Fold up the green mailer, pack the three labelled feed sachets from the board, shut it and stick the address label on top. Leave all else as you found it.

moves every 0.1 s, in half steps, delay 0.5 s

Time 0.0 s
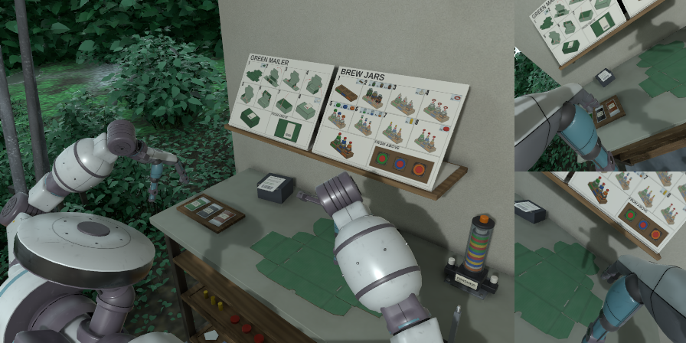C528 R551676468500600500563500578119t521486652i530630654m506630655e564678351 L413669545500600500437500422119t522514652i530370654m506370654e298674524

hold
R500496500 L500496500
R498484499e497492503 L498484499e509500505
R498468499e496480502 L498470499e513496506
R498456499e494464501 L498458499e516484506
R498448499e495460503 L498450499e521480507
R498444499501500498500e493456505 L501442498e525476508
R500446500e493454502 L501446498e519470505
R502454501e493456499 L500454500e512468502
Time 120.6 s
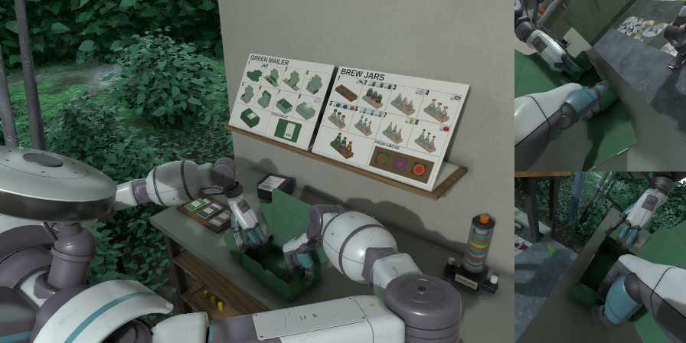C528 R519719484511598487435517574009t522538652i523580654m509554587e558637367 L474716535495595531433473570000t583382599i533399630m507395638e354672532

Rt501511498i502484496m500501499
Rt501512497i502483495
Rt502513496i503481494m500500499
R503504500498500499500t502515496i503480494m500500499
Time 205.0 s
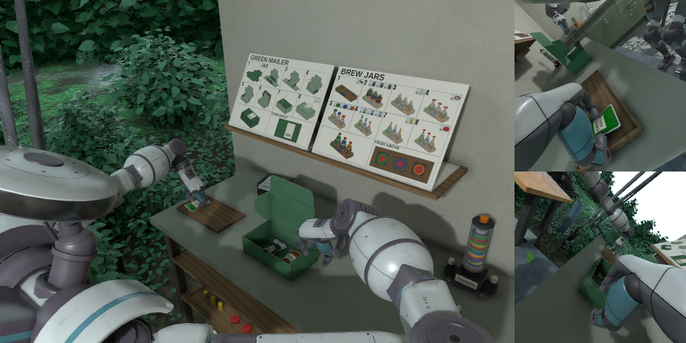C528 R529697482505597524426488566025t521527653i522589655m509555593e559636344 L420731615508599507432500573021t524472633i526415633m509446589e360665533

Lt501496500i501505500m500499497
Li501505500m500499498
Lt501497500i501505500m500498498
L497506503t500496499i500506499
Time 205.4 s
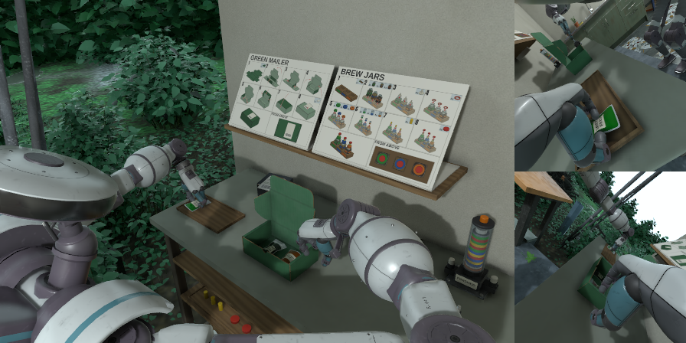C528 R529697482505597524426487566025t521527653i522589655m509555593e559636343 L420731615508599507432500573016t524468632i526418633m509446584e360665533

Lt500496499
L499506502t500496499i500505499
Lt500496499
Li500505499
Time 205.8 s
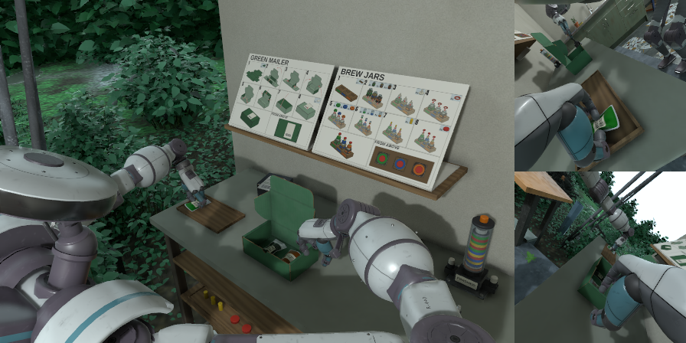C528 R529697482505597524426487566025t521527653i522589655m509555593e559636344 L420731615508599507432500573012t525465632i527421634m509445580e360665533

L497504503t500497500
Li501505500
Lt501496500
Li501505499
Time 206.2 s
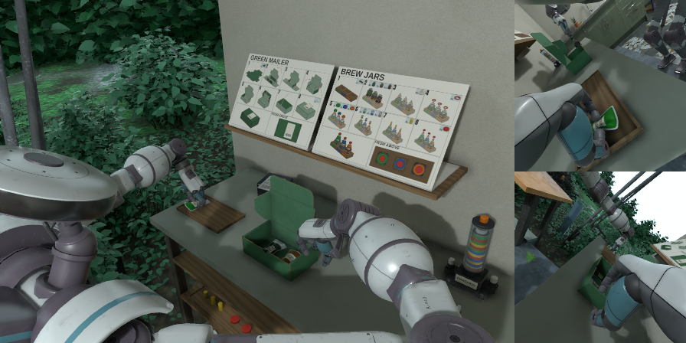C528 R529697482505597524426487566025t521527653i522589655m509555593e559636343 L420731615508599507432500573008t524462632i527423633m509444578e360665533

L497504500t500496499
Lt500496499i500505499
hold
Li501505499
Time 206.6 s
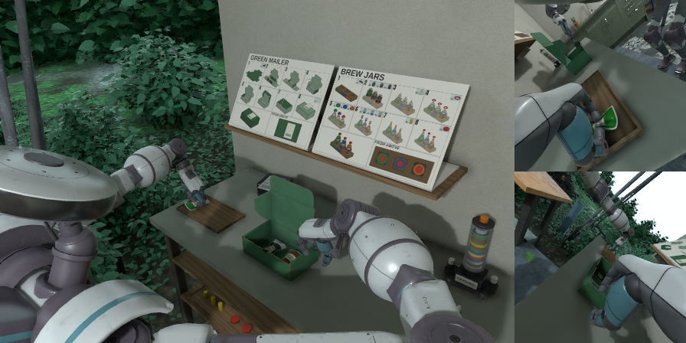C528 R529697482505597524426488566025t521527653i522589655m509555593e559636344 L420731615508599507432500573005t524460632i527426634m509444578e360665533

L497504503t501496499
Li501505499
Lt500496499
L497500500t500496499
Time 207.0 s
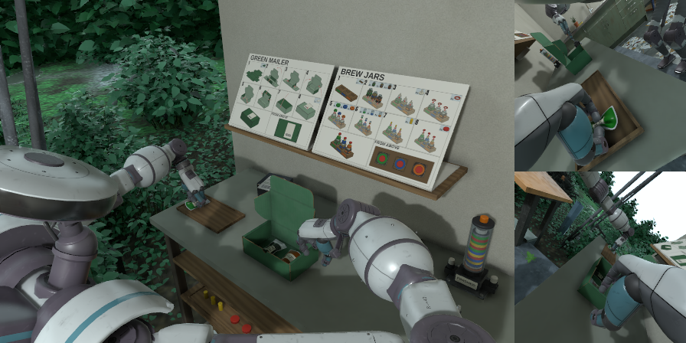C528 R529697482505597524426488566025t521527653i522589655m509555593e559636344 L420730615508599507432500573002t524458632i527428634m509444578e359665533

L496486499i500505499
L496466499t501495499i501505498
L494436498t501496499i501505498
L495424493t500498500i500503499e468472507
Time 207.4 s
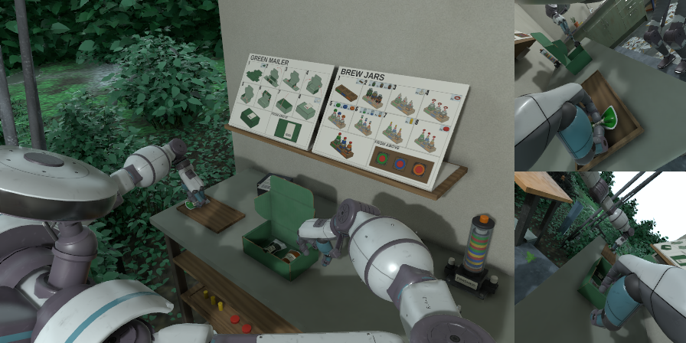C528 R529697482505597524426488566025t521527653i522589655m509555593e559636343 L420730615508599507432500573000t525456632i528429634m509444578e359665533

L495446493t500499500i500502499m500501503
Lt500499500i500502499m500501504
Lm500501505
L500502503
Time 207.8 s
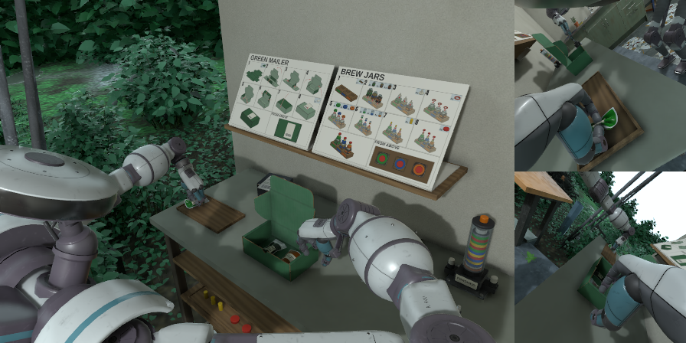C528 R529697482505597523426488566025t521527653i522589655m509555593e559636344 L419728615508599508432500573000t524456632i527430635m509444578e357665534

Lm500500503
Li500502499m500500503
Lt500499499
Lt500499500m500500503
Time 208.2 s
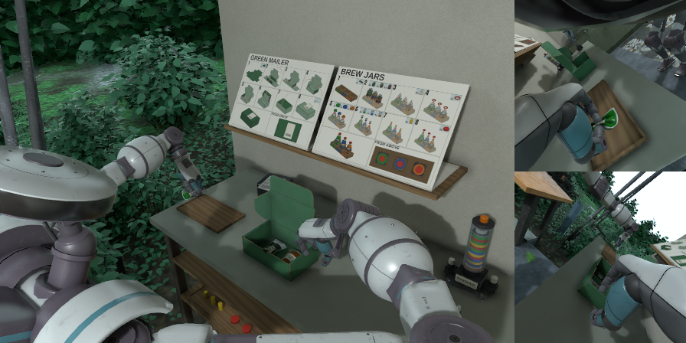C528 R528697482505597524426488566025t521527653i522589655m509555593e559636343 L418717614508599508432499573000t524456633i527430636m509445582e352661534

L505500494
L527494468501500498500
L548488436
L560484415503500497500e435524488
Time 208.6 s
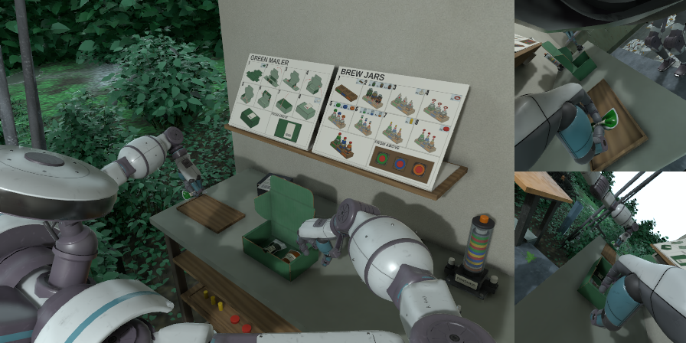C528 R529697482505597523426488566025t521527653i522589655m509555593e559636344 L418717614508599508432500573000t524456633i527430636m509445585e352661534

L563482412504498495500m500500501e442518488
L563482412502498494500e456518490
L564484413502500494500e469516490
L564486413502500494500m500500501e477512494
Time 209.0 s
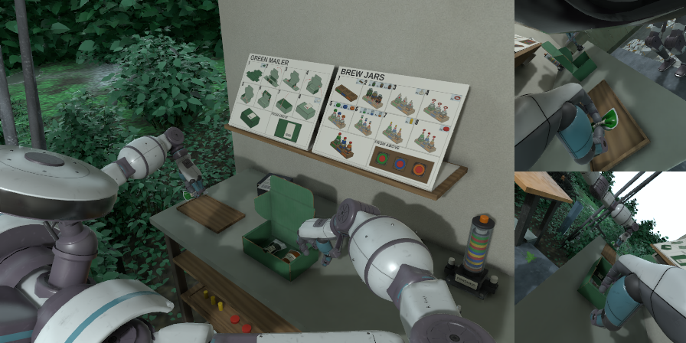C528 R529697482505597523426488566025t521527653i522589655m509555593e559636343 L421717612508599508432500573000t524458634i527429636m509445588e350662534

L564484413e482508493
L563482412501498496500
L564482413502498494500
L564484413
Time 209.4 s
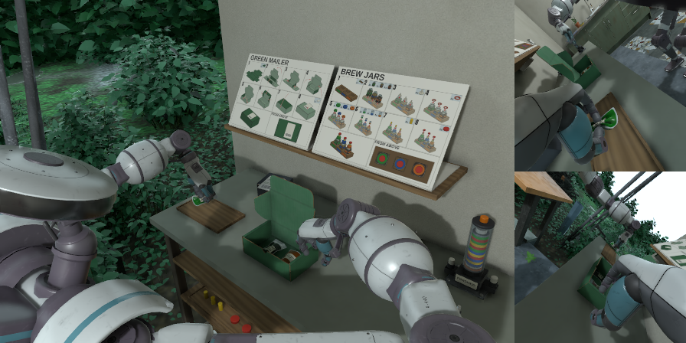C528 R529697482505597524426487566025t521527653i522589655m509555593e559636343 L433713594510599511431498572000t524458634i527429636m509445589e338666532

L564484413501500496500
L564484413502500494500e514504501
L563486412e514502501
L560488412
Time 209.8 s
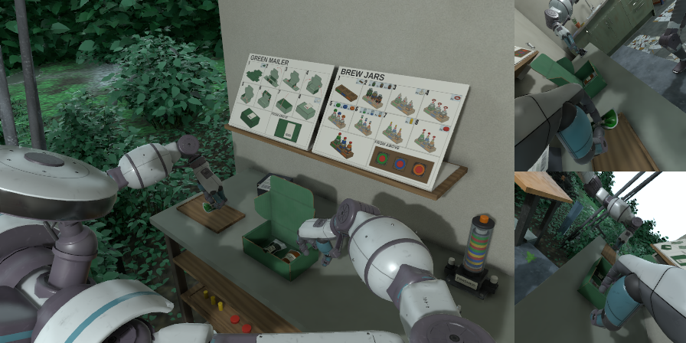C528 R529697482505597523426488566025t521527653i522589655m509555593e559636344 L447710577512598514431498572000t524458634i527429636m509445589e335668530

L561494413500500497500
L569498420
L577502426e560510503
L585506435e571508502
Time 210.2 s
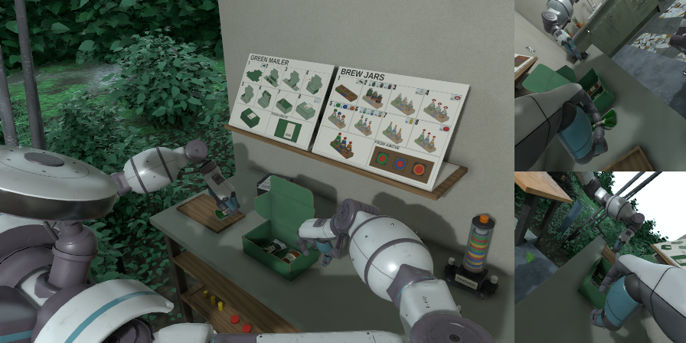C528 R529697482505597523426488566025t521527653i522589655m509555593e559636344 L460706559514598516430499571000t524458634i527429636m509445590e337670530

L588512443e578512500
L592520451500500500500e585516495
L590530457e580518491
L568544471e559522489
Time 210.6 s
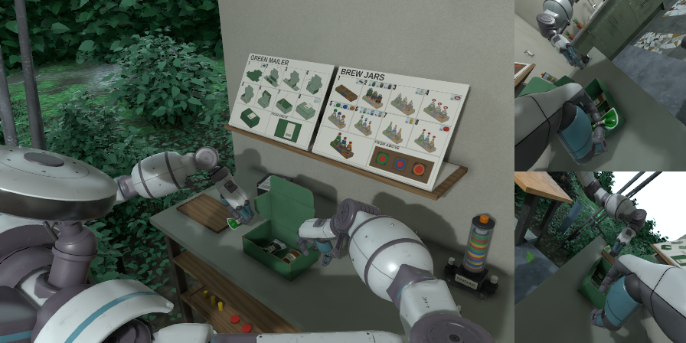C528 R528697482505597523426488566025t521527653i522589655m509555593e559636344 L473705542516597517430499571000t524458634i527429636m509445590e344672531

L541560485e531528487
L517572498e509534486
L505574504e500532487
L500564503
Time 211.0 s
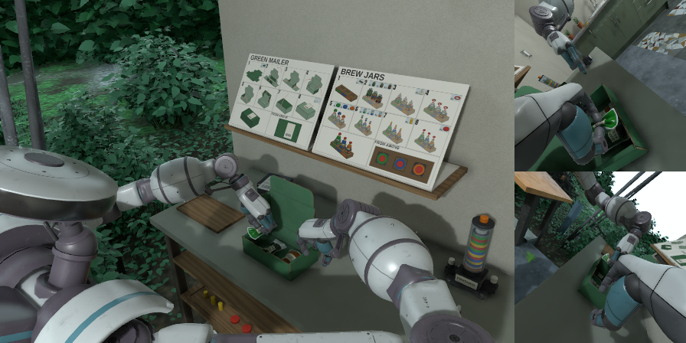C528 R529697482505597523426488566025t521527653i522589655m509555593e559636344 L494708529515598516430499571000t524458634i527429636m509445590e364675530

L502542501
L500520500m500500501
L498508499
hold
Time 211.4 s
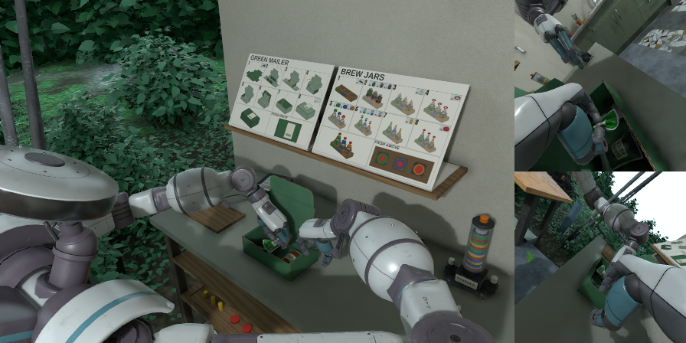C528 R529697482505597524426488566025t521527653i522589655m509555593e559636344 L502718526515597516430499571000t524458634i527429636m509445590e369679528

hold
hold
hold
L501498498
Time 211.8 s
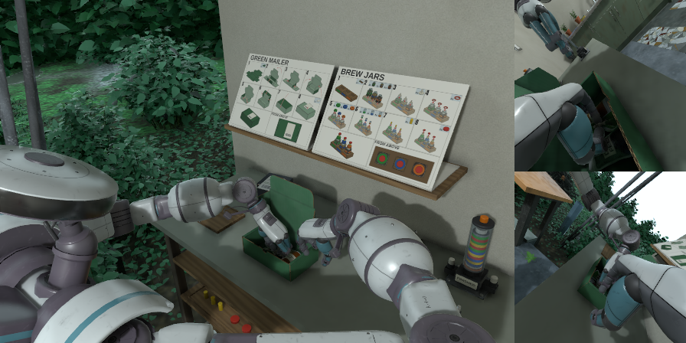C528 R529697482505597523426488566025t521527653i522589655m509555593e559636344 L502728526516597516430500571000t524458634i527429636m509446590e369684526

hold
hold
hold
Lt500500501i500499501
Lt499510510i498489509m500500501
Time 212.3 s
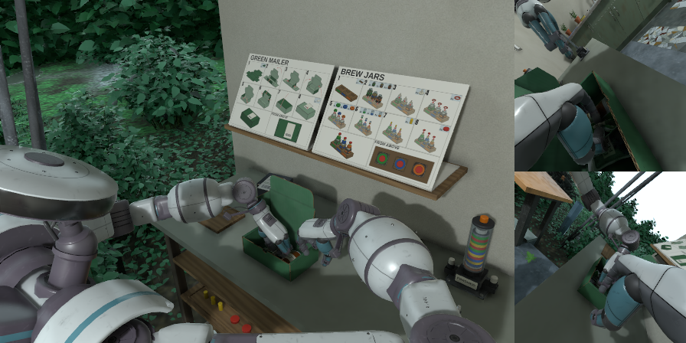C528 R529697482505597523426488566025t521527653i522589655m509555593e559636344 L502728526516597516430499571000t524458634i527429636m509446590e368684526

Lt497523515i495474514m500500502
Lt496525513i495473512m500500502
Lt498521506i496476506
L500506500t499514502i497480503m500500501
Lt498506500i498484502
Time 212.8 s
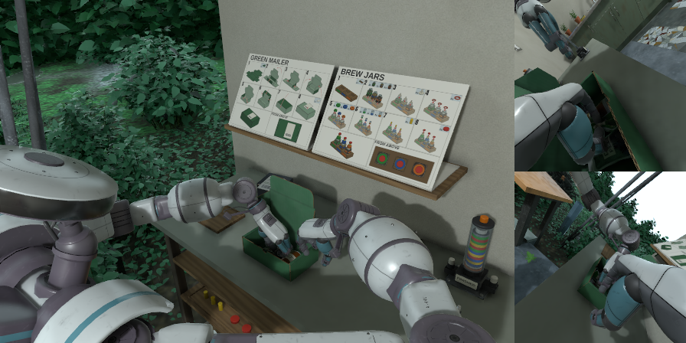C528 R529697482505597523426488566025t521527653i522589655m509555593e559636344 L502728526516597516430500571002t524459635i527428637m509446590e368684526

Lt497501499i499488501
Lt497497498
Lt498495497i500494499
L501508498t501495499i501497499
